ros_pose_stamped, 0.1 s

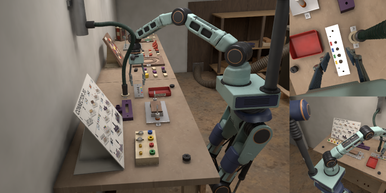R 541 -342 929, -1 17 -98, 100 4 0, 64. Base. Camera 515 1208 1503, -1 -92 -40, -100 3 -5
pose: {position: {x: 0.5407, y: -0.3416, z: 0.9294}, orientation: {x: -0.689, y: -0.720, z: -0.060, w: 0.062}}
gripper: {position: 0.0640}
base: {forward: 0.0000, left: 0.0000, turn_left: 0.000}

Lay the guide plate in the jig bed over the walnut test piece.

pose: {position: {x: 0.5407, y: -0.3426, z: 0.9184}, orientation: {x: -0.689, y: -0.720, z: -0.060, w: 0.062}}
